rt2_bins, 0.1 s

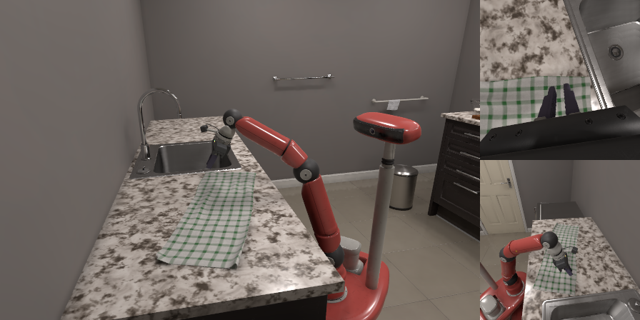R 223 -478 984, 16 -46 -87, -76 -62 19, 16. Camera 1134 317 1415, -77 -54 -33, -57 82 -3

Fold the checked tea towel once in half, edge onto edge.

0 139 144 127 134 128 130 210
